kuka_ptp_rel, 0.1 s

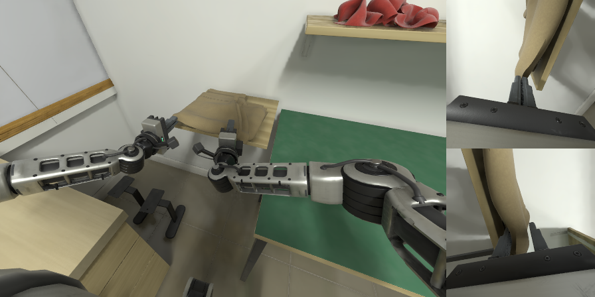R joints 69 -4 -108 75 -21 -80 21, 571 104 869, 99 11 0, 0 0 100, 36. L joints 34 68 -63 111 -42 -40 22, 550 306 881, 99 -7 -7, -7 1 -100, 2. Torso joints 336. Base. Head 14 44. Camera 120 20 1213, 70 17 -69, 24 -97 0

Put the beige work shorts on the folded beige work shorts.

R: PTP_REL {A1 0.03, A2 -0.16, A3 0.11, A4 -0.38, A5 0.06, A6 0.27, A7 -0.03}
R: GRIP(0.0)
L: GRIP(1.1)
